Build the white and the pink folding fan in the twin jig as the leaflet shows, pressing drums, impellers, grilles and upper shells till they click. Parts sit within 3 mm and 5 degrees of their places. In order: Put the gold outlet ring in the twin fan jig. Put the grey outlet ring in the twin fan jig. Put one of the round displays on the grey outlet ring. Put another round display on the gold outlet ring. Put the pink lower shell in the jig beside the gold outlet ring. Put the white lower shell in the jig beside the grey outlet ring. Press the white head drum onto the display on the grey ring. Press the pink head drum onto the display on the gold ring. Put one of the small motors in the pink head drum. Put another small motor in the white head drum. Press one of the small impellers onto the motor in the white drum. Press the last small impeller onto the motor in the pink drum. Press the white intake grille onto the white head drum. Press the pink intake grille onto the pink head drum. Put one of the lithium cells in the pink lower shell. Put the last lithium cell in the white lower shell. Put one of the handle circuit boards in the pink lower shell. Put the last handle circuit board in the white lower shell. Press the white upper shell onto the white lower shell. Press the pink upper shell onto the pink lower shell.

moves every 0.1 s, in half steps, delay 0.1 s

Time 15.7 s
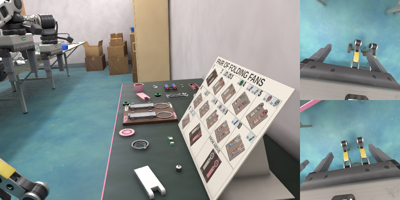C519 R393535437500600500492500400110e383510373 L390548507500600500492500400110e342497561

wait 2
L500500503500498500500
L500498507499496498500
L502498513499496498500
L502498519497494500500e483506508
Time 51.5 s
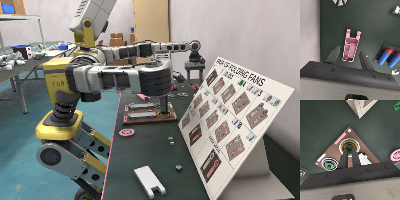C519 R508587480500600500455500411013e499536408 L561590588500600500400500491059e489538596

R500512503 L498526501
R500510500 L500518500
R499510498 L500512500
R500508500
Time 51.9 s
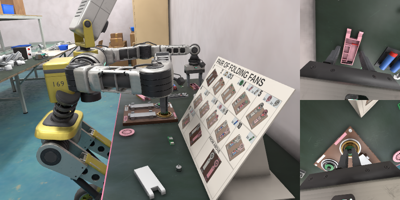C519 R508590480500600500454500411013e499537409 L560595588500600500401500488059e489541597

R500504500 L500502500
hold
hold
R500500500500500500514 L500500500500500500473
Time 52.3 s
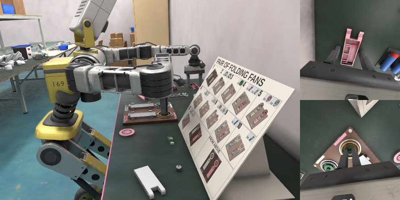C519 R508591480500600500454500411013e499537409 L560596588500600500401500488059e489541597

R500500500500500500511
hold
hold
L500498500
R500490500 L498486497500498500500
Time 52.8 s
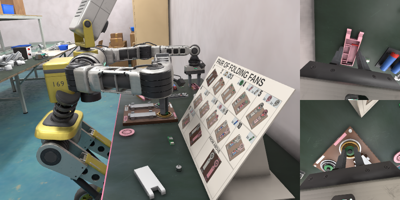C519 R508591480500600500454500411024e499537409 L560596588500600500401500488040e489541597

R503478500500504500500 L493470490500496500504
R510466503500514500500e501476504 L481450472500490500500e494472515
R520460507500526500500 L467440452500480500500e488466521
R533470511500544500500 L449454428500472500500
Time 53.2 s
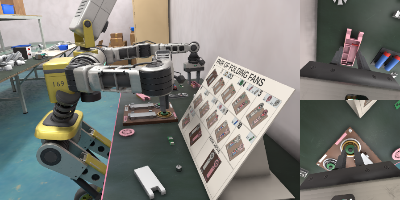C519 R509586481500600500450500413024e499535409 L558590585500600500401500484040e487538599

R542486513500558500540 L438478409498464501500
R548496514500566500540 L430492400500460503500
R552498516500572500540 L428498396500460503500e498496501
R555500517500574500522 L427500395498460501500e502494496
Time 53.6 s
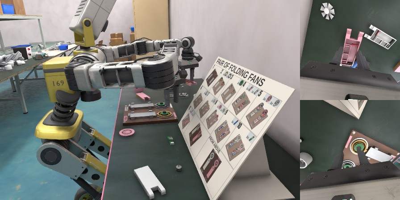C519 R518582483500600500420500440056e501532413 L546583567501600501409501459040e484535604

R555500517500574497500 L428500396498460501500e509498488
R555500517500574497500 L428500396498458501500e516496478
R554500515500572500500 L429502394498458501500
R548500514500562500500 L429502394498460501500
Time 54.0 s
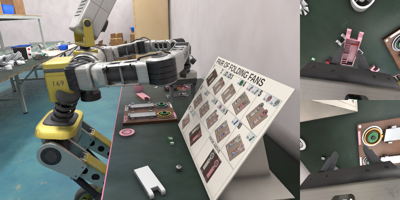C519 R530582487500600500400500493078e504531420 L530583544501600501426501433040e486534601

R538498511500552497500 L428500396498460501500
R526500508500536497500 L428500396498458501500
R516500505500520500500 L430500395498458501500e532488429
R507502502500510500500 L430500395500460500500
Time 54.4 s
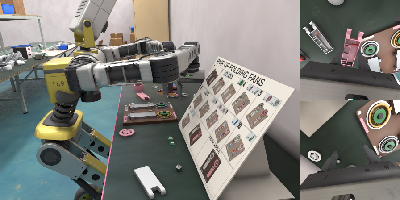C519 R538582490500600500405500533078e506531425 L514583521500600500450500414040e492533590

L428500396500460500500
L428500396498458501500
L429502398498458501500
L435506406498462501500
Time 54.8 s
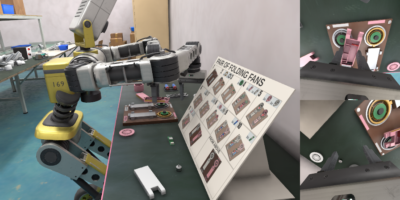C519 R539582490500600500407500537078e506531426 L498583498500600501478501402040e498530570

L445512419499468498500
L460514443499476498500
L475512466498486501500
L489508486498494501500
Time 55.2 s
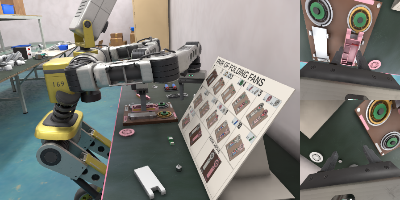C519 R539582490500600500407500537078e506531426 L485586481500600501502501400040e499530551

hold
L500500500
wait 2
L500502500
L500506500
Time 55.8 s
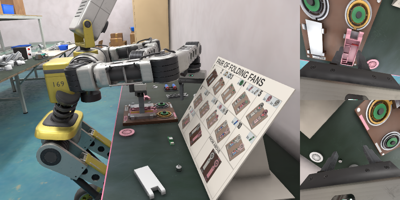C519 R539582490500600500407500537078e506531426 L484587479500600500505500400040e499531550

L499510498
L499512498
L500512500e500498500
L500510500
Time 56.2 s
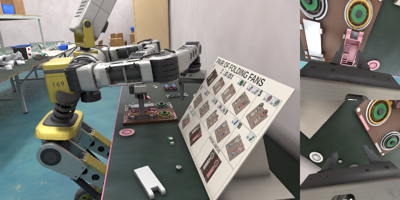C519 R539582490500600500407500537078e506531426 L484589479500600500505500400040e499532549

R500500500
hold
hold
L500500500500500500514
L500500500500500500512
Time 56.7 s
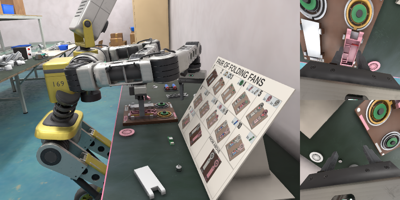C519 R539582490500600500407500537078e506531426 L484590479500600500505500400040e499531549

hold
hold
R504500505500504500500 L501494502
R511500512500514500500 L501482502
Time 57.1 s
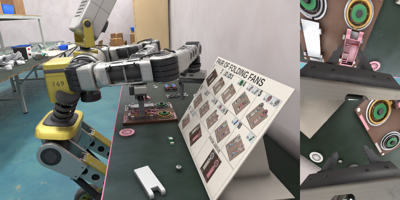C519 R539582490500600500407500537078e506531426 L484590479500600500505500400052e499531549

R525500527500532500500 L508472511
R541500542500552500500 L519470528500498500500
R551500555500564500500 L533478551
R555500557500568500500 L546490573500496500500
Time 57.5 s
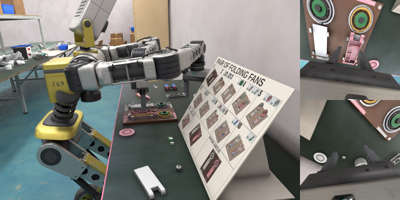C519 R546582497500600500422500563078e508531433 L487584483500600500506500400052e499529553

R546500548500558500500 L556498588500496500508
R531500532502538499500 L559500596500496500500
R518500517500520497500 L561500599501494502500
R508500507499508498500 L561500599
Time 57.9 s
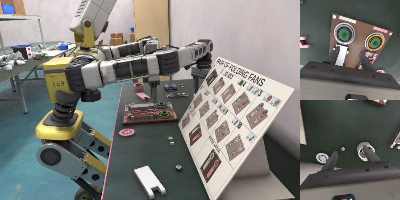C519 R554582506500600500450500587078e509531449 L499583503500600499509499400060e498530572

L564500600502496499500
L563500598502494499500e468502574
L563506598e466504568
L564512600500496500500e465508561
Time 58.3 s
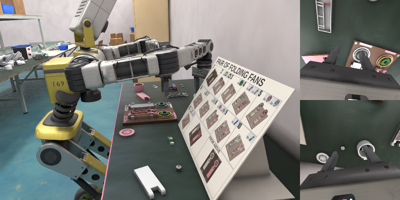C519 R555582506500600500452500588078e509531451 L513583525500600500513500401060e491532591

L559520593500496500500
L552526583502496499500
L540526565502496499500
L527518543
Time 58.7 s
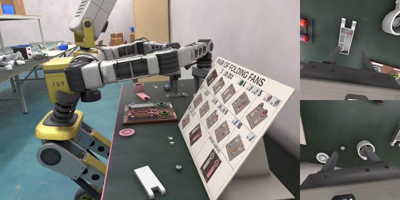C519 R555582506500600500452500588078e509531451 L526588544500600500516500401060e485534602

L514510522
L506504508
hold
hold
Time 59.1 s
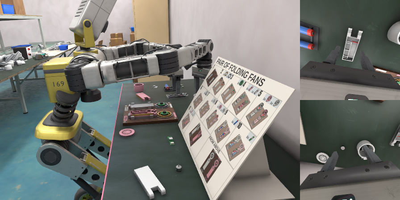C519 R555582506500600500452500588078e509531451 L528590549500600500516500401060e483536605

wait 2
L500510497
L502522496
L502526499
L500524500
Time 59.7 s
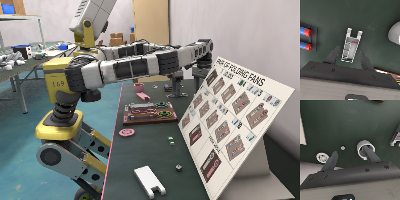C519 R555582506500600500452500588078e509531451 L528592548500600500516500401060e483537604

L500516500
L500508500
L500504500
hold
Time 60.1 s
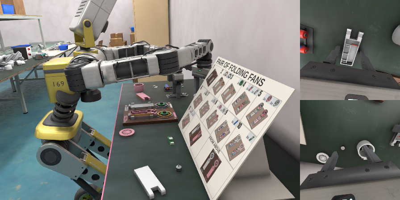C519 R555582506500600500452500588078e509531451 L529596548500600500516500401060e483539604

hold
hold
L500500500500500500473
hold
hold
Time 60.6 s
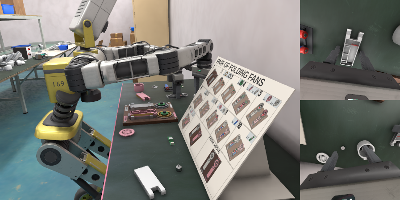C519 R555582506500600500452500588078e509531451 L529596548500600500516500401055e483539604

hold
L499492498
L498478497
R500500507500506500500 L485460486500502500504
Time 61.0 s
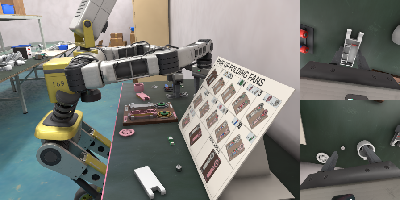C519 R555582506500600500452500588078e509531451 L528595548500600500516500401040e483539604

R497500520500514500500 L469444471e500466497
R494500539500526500500 L450446453500504500500
R496500558502538499500 L430464435500506500500
R495502561500540500500 L416484423
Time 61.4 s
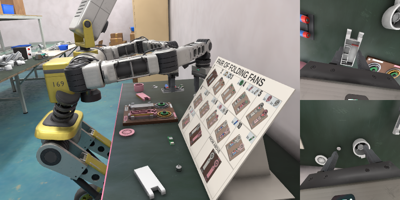C519 R554582513500600500465500594078e509531455 L520584540500600500514500401040e484533603

R495506546500532500500 L409494418500504503500
R497506527500518500500 L410500415500506503500
R500502510 L410502415500506500500
L414506422500506500500e533490433
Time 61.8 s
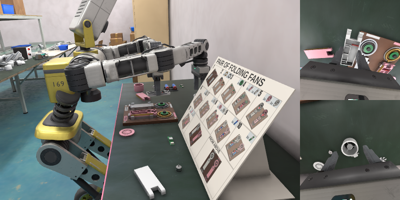C519 R554583521500600500485500599078e506532467 L500583522500600501510501400040e489531595

R500500500502500499500 L422512428498506501500e529492431
L438514444498504501500e521496442
L460510463498502501500
L477506479
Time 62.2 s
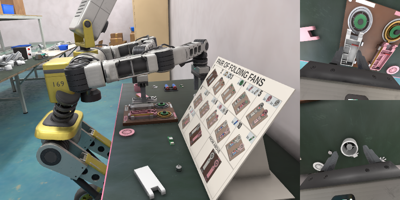C519 R553583521500600500485500599078e506532466 L484586508500600501506500400040e496529580

hold
hold
hold
R503512498 L501504502
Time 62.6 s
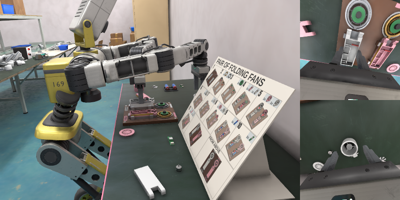C519 R553583521500600500485500599078e506532466 L482586506500600500506500400040e497530577

R504524495 L501510502
R502530496 L500512500
R500526500 L500512500
R498518501 L500512500
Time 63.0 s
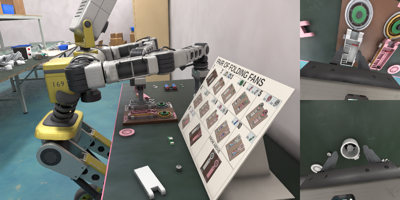C519 R554588521500600500485500599078e507534466 L483588506500600500506500400040e497531577

R500510500 L500510500
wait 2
R498500501
hold
R500500500500500500472 L500500500500500500515
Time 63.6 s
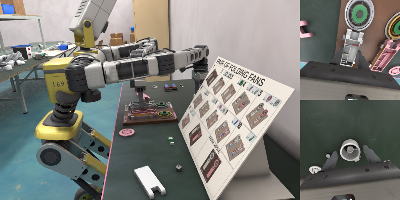C519 R554590521500600500485500599078e507535465 L483590506500600500506500400040e497532577

L500500500500500500512
hold
hold
R500498500 L500498500
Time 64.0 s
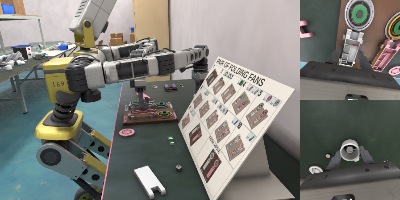C519 R554590521500600500485500599057e507535465 L483590506500600500506500400052e497532577

R498488501500498500500 L501486502500502500500
R496472501500494500500 L502472506500504500500
R488452497500480500500 L504466519500514500500
R478440494500464500500 L505470536500524500500
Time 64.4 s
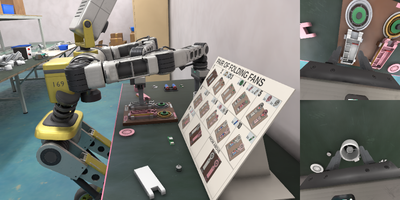C519 R553585521500600500481500598057e507534465 L483586507500600500503500400052e496530578

R466452491498444501500 L509482558500538500500
R456472488498430501500 L509494573500548500526
R452490486500422500500 L510502580500554500500
R449496485500418500500 L506502582502556499500
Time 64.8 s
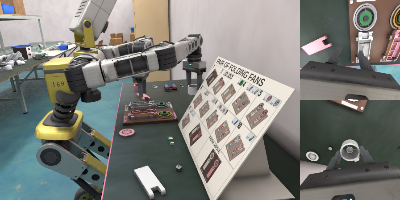C519 R545577519501600500439500580057e508529458 L485582521500600500473499404066e491530591

R449500485500416503500e502496459 L503500585502558499500
R449500485500416503500 L502500586501558502500
R449500485500418500500 L500500584501556502500
R449502485500418500500 L498500584502556499500
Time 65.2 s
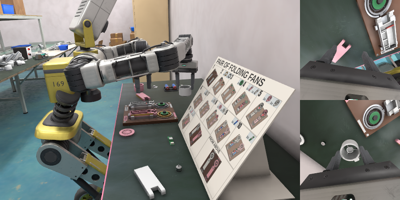C519 R534576515500600500404500527057e509528449 L486583540500600499435499424078e479534609

R449500485498416501500 L495500584502558499500
R449500488498416501500 L492500583500558500500
R449500488501416502500 L489500583501556502500
R449500485501418502500 L486500582503556500500
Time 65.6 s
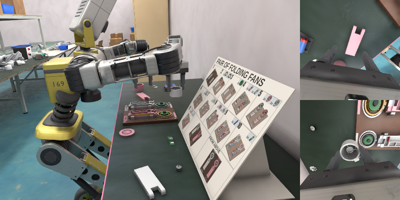C519 R522576512501600500407501464057e509529442 L484582558500600499409500459078e460537624

R449504485498418501500 L484500582502558499500
R449508485498418501500 L484500582500558500500
R455512486500424500500 L482500576500552500500
R462514489500436500500 L483500565502546499500
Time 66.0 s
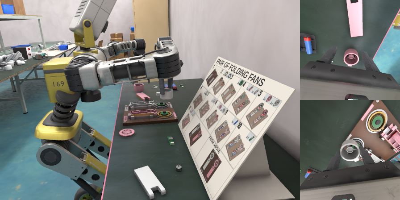C519 R511578509500600500446500416057e508530438 L481583576500600499400500500078e438538631

R472512493498454501500 L487500547502534499500
R485508496498472501500 L491502529501520502500
R493504498 L497502512501510502500
R497502500
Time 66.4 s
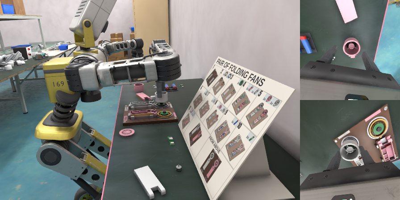C519 R506580508500600499474500403057e508532436 L478583585500600500402500522078e425538632

L500500500
hold
hold
R500510500500498500500 L494508499
R500518500 L490518497
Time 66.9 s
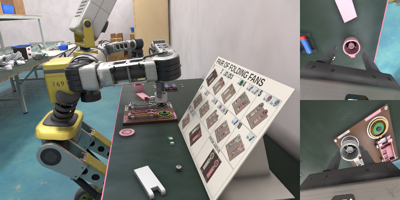C519 R506580508500600500474500404057e508533436 L478583585500600500403500523078e424538632

R502520499 L493526498
R502518499 L497530500
R500518500 L500524500
R500516500 L500512500
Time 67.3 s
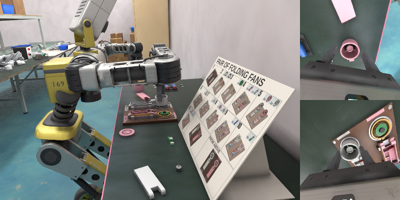C519 R506585508500600499474499403057e509535436 L477589585500600500403500523078e423539632

R500510500
hold
R500504500
R498500501
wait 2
R500500500503500500514 L500500500500500500472
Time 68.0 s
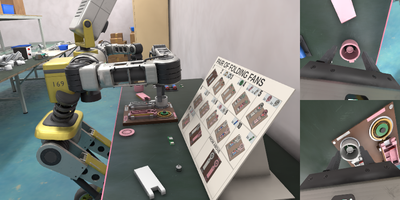C519 R506585508500600499474499403057e509535436 L477590585500600500403500523078e422539632

R500500500501500502513
R500500500500500500500
hold
R500492500 L500494497
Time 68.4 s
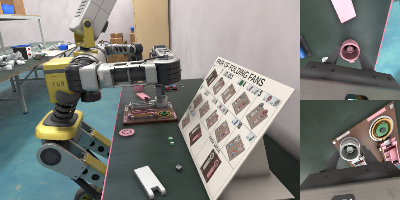C519 R506585508500600500474500403070e509536436 L477590585500600500403500523057e422539632

R500478497 L502480496500498500504
R501468484 L505458484500492500500
R501468462 L511434462500484500500
R503478433500504500500e484486435 L520426433500474500500e597482490
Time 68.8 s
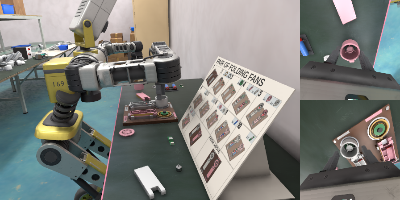C519 R506581506500600500474500403070e508533434 L477585583500600500402500520057e425539632

R505490406500506500500e472494406 L528436407500464500500
R505498386500506500464e459504391 L533456393500458500500
R505500376498506501500 L534480385498454501500
R504500375498506501500 L533496383498452501500
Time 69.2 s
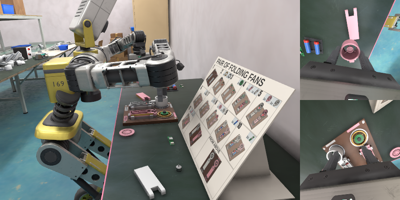C519 R507578487501600501471501404070e502532415 L483571565500600501400500495057e451533627

R506502374498506501500 L534500385500452500500
R506502374500506500500 L536500384499452498500
R506500374500506500500 L536500384499452498500e587470403
R506500374498508501500 L536500384499452498500
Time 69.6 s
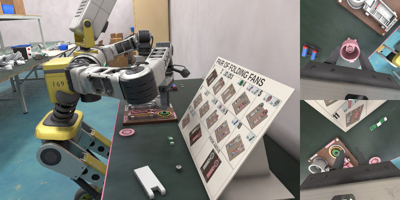C519 R508578459501600501466501406034e485535392 L490570539500600501408500460057e478528609

R506504374498508501500 L536500384499452498500
R507510375500506500500 L536502384497452500500
R506516374500506500500 L536502384497452500500
R506524374497506500500 L536502384499452498500
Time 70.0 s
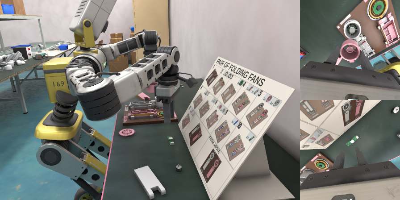C519 R509579431500600501462501408034e462538378 L498571513499600501429500430057e493522585

R507530375497506500500 L537502385499454498500e518486387
R506530381500506500500 L534514398499458498500e509492398
R505526389500506500500 L528536417499464498500
R503520413497504500500 L520544440498476497500
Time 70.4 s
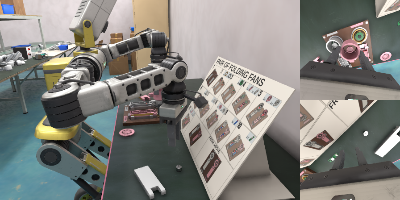C519 R511585404500600501457501410034e446539373 L505572489499600501457501410057e497520560

R503514443497504500500 L513540468496486498500
R503506470 L509526488497494500500
L503512498500498500500
hold
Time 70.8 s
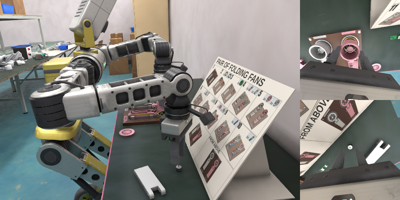C519 R511588390500600500455500411034e441538373 L507580480500600500468500405057e498524552

R500500500
R500500500
R500506500 L501504502500498500500
R501518502 L500514500500496500500
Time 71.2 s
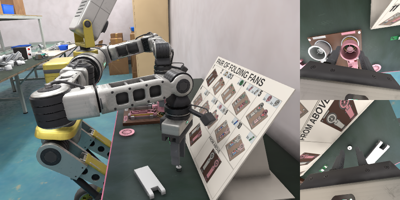C519 R511589389500600500455500411034e441538373 L508580480500600500469500405057e498524552

R501528502 L500520500500496500500
R500528500 L500520500
R498522501 L500518500
R500514500 L500516500
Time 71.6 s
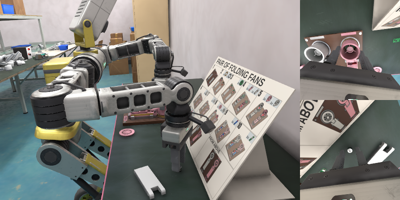C519 R511594390500600500455500411034e441539373 L508584480500600500471500404057e498526552

L500512500
hold
R500502500 L500508500
L500504500
L500502500
